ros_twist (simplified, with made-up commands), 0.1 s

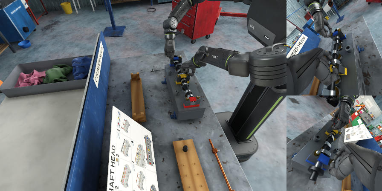R 500 -177 180, 0 -2 -100, 17 99 -2, 2, tips 16 29 90, 16 50 91, 5 37 57, -8 34 51, -18 33 46. L 444 0 179, -2 2 -100, -55 83 3, 3, tips 13 -28 90, 16 -49 91, 6 -37 58, -8 -34 52, -17 -33 47. Base. Camera 710 674 773, 0 -68 -73, -99 9 -9

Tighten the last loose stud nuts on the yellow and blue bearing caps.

right_twist: {linear: {x: -0.001, y: -0.007, z: 0.004}, angular: {x: 0.01, y: 0.02, z: -1.19}}
right_gripper: {position: 0.000}
right_thumb: {thumb_x: -0.007, thumb_y: -0.035, thumb_z: 0.020}
right_index: {index_x: -0.009, index_y: 0.030, index_z: 0.025}
right_middle: {middle_x: 0.000, middle_y: 0.000, middle_z: 0.000}
right_ring: {ring_x: 0.000, ring_y: 0.000, ring_z: 0.000}
right_little: {little_x: -0.001, little_y: 0.000, little_z: -0.009}
left_twist: {linear: {x: 0.010, y: -0.004, z: 0.001}, angular: {x: -0.01, y: -0.05, z: -1.12}}
left_gripper: {position: 0.000}
left_thumb: {thumb_x: -0.007, thumb_y: 0.030, thumb_z: 0.024}
left_index: {index_x: -0.006, index_y: -0.025, index_z: 0.023}
left_middle: {middle_x: 0.000, middle_y: 0.000, middle_z: -0.009}
left_ring: {ring_x: 0.001, ring_y: 0.001, ring_z: -0.012}
left_little: {little_x: 0.000, little_y: 0.000, little_z: 0.000}
cmd_vel: {linear: {x: 0.000, y: 0.000}, angular: {z: 0.00}}
